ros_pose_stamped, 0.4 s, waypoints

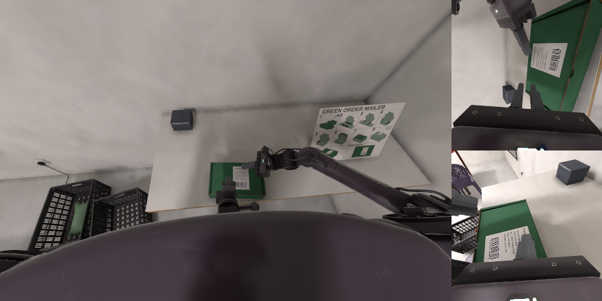R 415 -124 907, 23 75 -61, 96 -29 0, 0. L 333 -40 957, 84 -10 -53, -53 6 -85, 13. Base. Head -5 59. Camera 120 -8 1557, 51 -5 -86, -9 -100 0
right_pose: {position: {x: 0.4146, y: -0.1243, z: 0.9073}, orientation: {x: -0.720, y: -0.537, z: -0.353, w: 0.261}}
right_gripper: {position: 0.0000}
left_pose: {position: {x: 0.3335, y: -0.0395, z: 0.9568}, orientation: {x: -0.582, y: 0.654, z: -0.361, w: 0.322}}
left_gripper: {position: 0.0131}
base: {forward: 0.0000, left: 0.0000, turn_left: 0.000}
head: {pan: -0.091, tilt: 1.027}

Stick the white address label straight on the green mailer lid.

right_pose: {position: {x: 0.4035, y: -0.1261, z: 0.9074}, orientation: {x: -0.714, y: -0.558, z: -0.337, w: 0.258}}
right_gripper: {position: 0.0400}
left_pose: {position: {x: 0.3299, y: -0.0074, z: 0.9764}, orientation: {x: -0.582, y: 0.654, z: -0.361, w: 0.322}}
base: {forward: -0.0001, left: 0.0001, turn_left: 0.000}
head: {pan: -0.094, tilt: 1.027}
